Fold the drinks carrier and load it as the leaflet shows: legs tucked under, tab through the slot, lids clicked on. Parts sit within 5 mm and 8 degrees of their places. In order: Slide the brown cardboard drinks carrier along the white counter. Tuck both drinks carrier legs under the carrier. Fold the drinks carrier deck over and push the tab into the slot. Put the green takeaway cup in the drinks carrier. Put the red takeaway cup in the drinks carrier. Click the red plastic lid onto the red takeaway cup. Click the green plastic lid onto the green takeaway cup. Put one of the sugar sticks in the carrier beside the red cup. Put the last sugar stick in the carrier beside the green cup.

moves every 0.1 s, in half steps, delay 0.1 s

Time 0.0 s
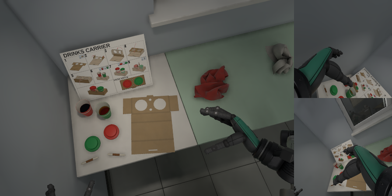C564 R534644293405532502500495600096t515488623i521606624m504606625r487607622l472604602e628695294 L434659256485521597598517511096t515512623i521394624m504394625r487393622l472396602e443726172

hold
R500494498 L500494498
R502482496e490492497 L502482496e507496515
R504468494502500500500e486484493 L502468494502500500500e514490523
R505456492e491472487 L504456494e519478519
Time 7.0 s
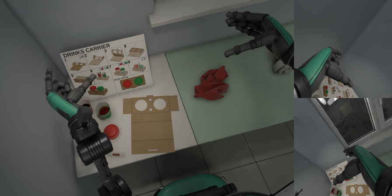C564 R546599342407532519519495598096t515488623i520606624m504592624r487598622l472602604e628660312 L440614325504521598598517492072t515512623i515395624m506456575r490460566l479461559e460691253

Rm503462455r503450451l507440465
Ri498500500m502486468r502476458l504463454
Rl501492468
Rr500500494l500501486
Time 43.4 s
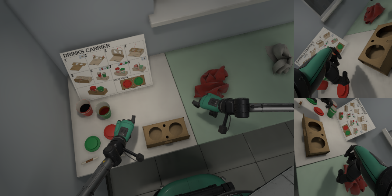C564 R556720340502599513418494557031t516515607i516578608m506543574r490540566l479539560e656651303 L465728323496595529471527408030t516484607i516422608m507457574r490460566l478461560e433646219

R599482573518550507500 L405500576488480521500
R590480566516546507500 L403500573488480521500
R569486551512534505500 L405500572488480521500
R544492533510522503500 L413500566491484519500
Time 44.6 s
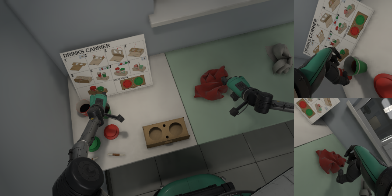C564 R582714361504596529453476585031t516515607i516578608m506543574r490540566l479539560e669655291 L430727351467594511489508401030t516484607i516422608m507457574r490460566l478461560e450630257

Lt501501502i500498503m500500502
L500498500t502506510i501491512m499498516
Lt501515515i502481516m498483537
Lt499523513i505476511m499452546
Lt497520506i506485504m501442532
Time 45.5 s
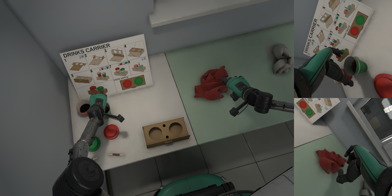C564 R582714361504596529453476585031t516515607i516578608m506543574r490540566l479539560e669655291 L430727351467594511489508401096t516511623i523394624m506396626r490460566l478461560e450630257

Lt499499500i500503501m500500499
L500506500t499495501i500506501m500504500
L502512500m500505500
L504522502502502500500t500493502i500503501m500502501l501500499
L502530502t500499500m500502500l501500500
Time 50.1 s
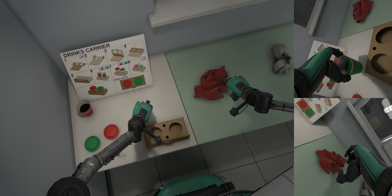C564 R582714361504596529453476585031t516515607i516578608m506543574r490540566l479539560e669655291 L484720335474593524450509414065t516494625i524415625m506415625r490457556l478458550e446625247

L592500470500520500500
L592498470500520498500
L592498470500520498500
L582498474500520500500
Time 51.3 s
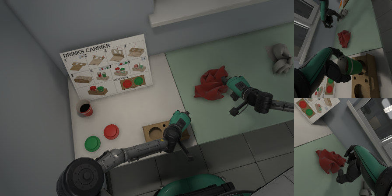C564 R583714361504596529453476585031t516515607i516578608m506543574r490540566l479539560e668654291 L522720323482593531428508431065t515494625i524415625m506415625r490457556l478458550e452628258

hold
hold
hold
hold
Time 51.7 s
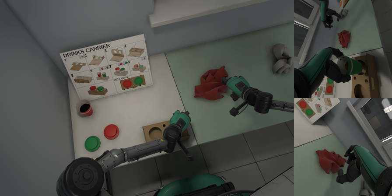C564 R582714361504596529453476585031t516515607i516578608m506543574r490540566l479539560e668654291 L522720323482593531428509431065t514494625i524415625m506415625r490457556l478458550e452628258

hold
hold
Lt501487500
hold
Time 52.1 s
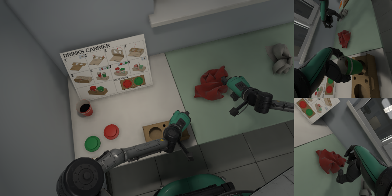C564 R582714361504596529453476585031t516515607i516578608m506543574r490540566l479539560e668654291 L522720323482594531428509431065t514494625i524415625m506415625r490457556l478458550e452628258

hold
hold
hold
hold
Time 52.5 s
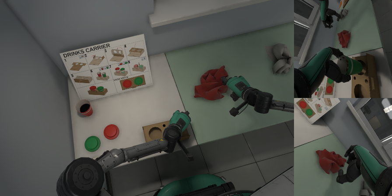C564 R583714361504596529453476585031t516515607i516578608m506543574r490540566l479539560e668654291 L522720323482594531428509431065t515494625i524415625m506415625r490457556l478458550e452628258

hold
hold
hold
hold
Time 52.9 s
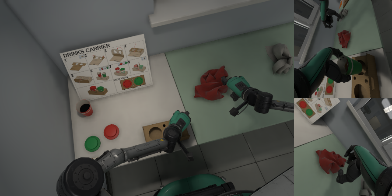C564 R583714361504596529453476585031t516515607i516578608m506543574r490540566l479539560e668654291 L522720323482594531428509431065t515494625i524415625m506415625r490457556l478458550e452628258

hold
hold
hold
hold
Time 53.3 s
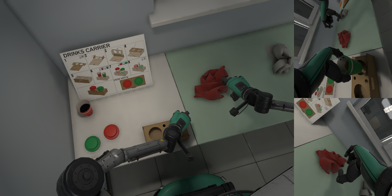C564 R582714361504596529453476585031t516515607i516578608m506543574r490540566l479539560e668654291 L522720323482594531428509431065t515494625i524415625m506415625r490457556l478458550e452628258

hold
hold
hold
Lt502488500i499507500
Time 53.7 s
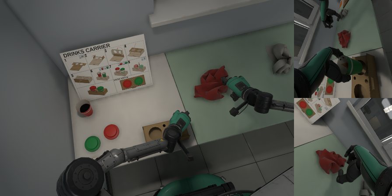C564 R582714361504596529453476585031t516515607i516578608m506543574r490540566l479539560e668654291 L522720323482594531428509431065t515494625i524415625m506415625r490457556l478458550e452628258

hold
hold
hold
hold
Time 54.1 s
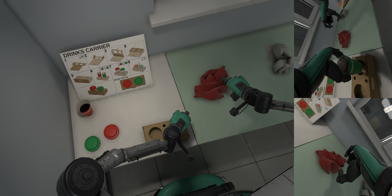C564 R582714361504596529453476585031t516515607i516578608m506543574r490540566l479539560e668654291 L522720323482594531428509431065t516494625i523415625m506415625r490457556l478458550e452628258

Lt499487499
hold
hold
hold
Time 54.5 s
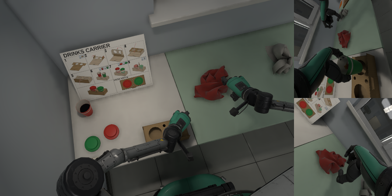C564 R582714361504596529453476585031t516515607i516578608m506543574r490540566l479539560e668654291 L522720323482594531428509431064t516494624i523415625m506415625r490457556l478458550e452628258

hold
hold
hold
hold
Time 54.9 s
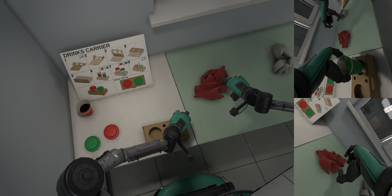C564 R582714361504596529453476585031t516515607i516578608m506543574r490540566l479539560e668654291 L522720323482594531428509431064t515494624i523415625m506415625r490457556l478458550e452628258

hold
hold
hold
hold
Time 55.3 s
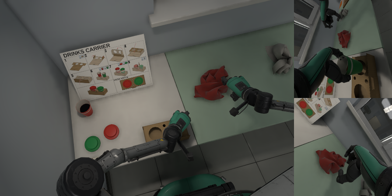C564 R582714361504596529453476585031t516515607i516578608m506543574r490540566l479539560e668654291 L522720323482594531428509431064t515494624i523415625m506415625r490457556l478458550e452628258

hold
hold
hold
L500504500
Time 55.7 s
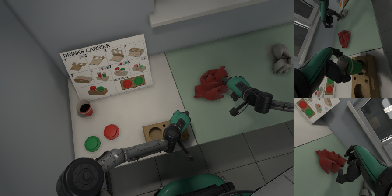C564 R582714361504596529453476585031t516515607i516578608m506543574r490540566l479539560e668654291 L522720323482594531428509431064t515494624i523415625m506415626r490457556l478458550e452628258

L500512502
L500524504
L500534504
L500540502500502498500
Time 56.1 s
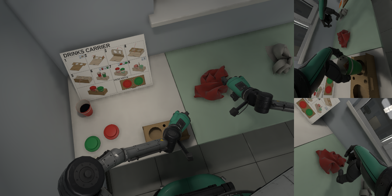C564 R583714361504596529453476585031t516515607i516578608m506543574r490540566l479539560e668654291 L522723324482594530428508431064t515494624i523415625m506415626r490457556l478458550e452630259

L500544500
L498544500500500500500
L498540500
L500532500
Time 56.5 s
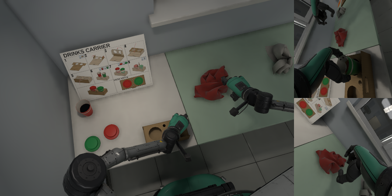C564 R582714361504596529453476585031t516515607i516578608m506543574r490540566l479539560e668654291 L522732324483594530427509432064t515494624i523415625m506415626r490457556l478458550e451638262

L500522498
L500512498
L500506500e504502504
L500504500e504498504
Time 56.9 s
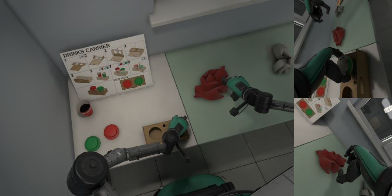C564 R582714361504596529453476585031t516515607i516578608m506543574r490540566l479539560e668654291 L522737324483594530427509432064t515494624i523415625m506415626r490457556l478458550e451643263

hold
hold
hold
hold
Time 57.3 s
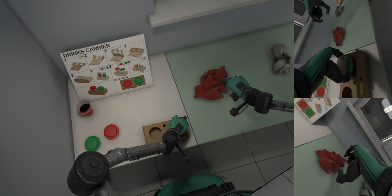C564 R583714361504596529453476585031t516515607i516578608m506543574r490540566l479539560e669654291 L522737324483594531427509432064t514494624i523415625m506415625r490457556l478458550e451642264

hold
hold
L500498500
hold
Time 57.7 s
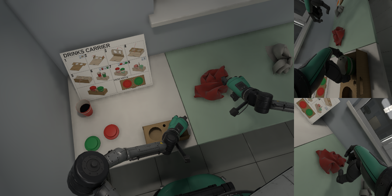C564 R583714361504596529453476585031t516515607i516578608m506543574r490540566l479539560e669654291 L522737324483594531427509432064t514494624i523415625m506415625r490457556l478458550e451642264

L500500500
hold
L500498500
hold
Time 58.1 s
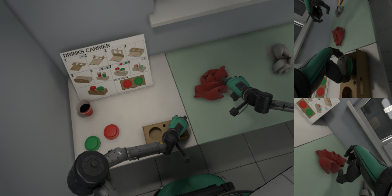C564 R583714361504596529453476585031t516515607i516578608m506543574r490540566l479539560e669654291 L522737324483594530427509432064t515494624i523415625m506415625r490457556l478458550e451642264

hold
hold
Lt502488500
Lt501494501i500503500m500502500
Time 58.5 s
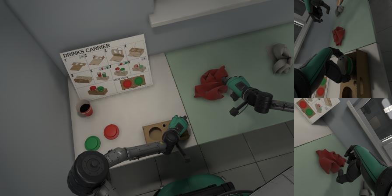C564 R583714361504596529453476585031t516515607i516578608m506543574r490540566l479539560e669654291 L522737324483594530427509432064t515494624i523415625m506415625r490457556l478458550e451642264

Lt499500500i500499500m500499500
Lt499501500
Lt500501500i500498500m500498500
Lt500502500i500498500m500498500
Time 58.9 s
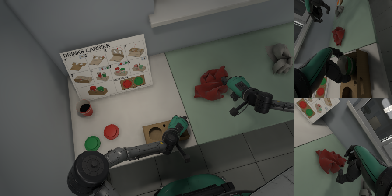C564 R583714361504596529453476585031t516515607i516578608m506543574r490540566l479539560e669654291 L522737324483594530427509432067t515496624i523414625m506414626r490457556l478458550e451642264

Lt500503500i500497500m500497500
Lt500507500i500491500m500491500r500501502l500501501
Lt500507500i500490500m500490500r500502506l501502505
Lr500502504l500502504
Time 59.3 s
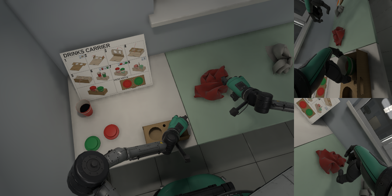C564 R583714361504596529453476585031t516515607i516578608m506543574r490540566l479539560e669654291 L522737324483594530427509432076t515500624i523409626m506409626r490457556l478458551e451642264

Lr500501507l501501506
Lr500501505
Ll501500504
Lr500500502l500500502
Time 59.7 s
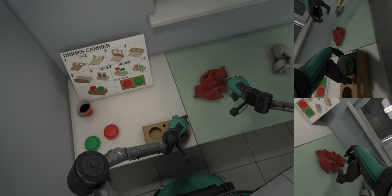C564 R583714361504596529453476585031t516515607i516578608m506543574r490540566l479539560e669654291 L522737324483594530427509432088t515505624i523402625m506402626r490459564l479461557e451642264

Lr500500501
L500496500
L500492500
L500478498
